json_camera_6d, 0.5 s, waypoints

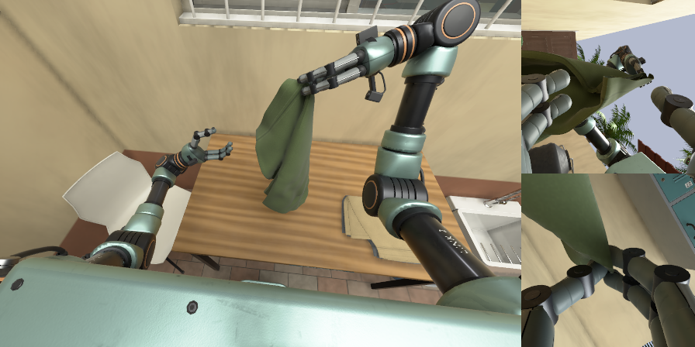R 93 -178 373, -93 31 20, -4 47 -88, 0, tips 0 -9 145, 12 3 147, -12 3 147. L -129 -108 613, 88 -36 -32, -47 -45 -76, 69, tips 0 46 146, 12 -40 147, -12 -40 147. Base. Camera 831, 0 -56 -83
{"right": {"position": [0.093, -0.178, 0.373], "rotation": [0.367, 0.829, 0.422, -0.035, 0.465, -0.885], "gripper": 0.000, "thumb": [0.000, -0.009, 0.145], "index": [0.012, 0.003, 0.147], "middle": [-0.012, 0.003, 0.147]}, "left": {"position": [-0.129, -0.108, 0.613], "rotation": [-0.125, -0.816, 0.565, -0.466, -0.455, -0.759], "gripper": 0.069, "thumb": [0.000, 0.046, 0.146], "index": [0.012, -0.040, 0.147], "middle": [-0.012, -0.040, 0.147]}, "base": [0.000, 0.000, 0.000]}

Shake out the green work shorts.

{"right": {"position": [0.094, -0.178, 0.372], "rotation": [0.367, 0.829, 0.422, -0.035, 0.465, -0.884], "gripper": 0.000, "thumb": [0.000, 0.014, 0.132], "index": [0.012, -0.017, 0.137], "middle": [-0.012, -0.017, 0.137]}, "left": {"position": [-0.066, -0.095, 0.573], "rotation": [0.036, -0.825, 0.564, -0.684, -0.432, -0.587], "gripper": 0.054, "thumb": [0.000, 0.033, 0.145], "index": [0.012, -0.032, 0.146], "middle": [-0.012, -0.032, 0.146]}, "base": [0.000, 0.000, 0.000]}
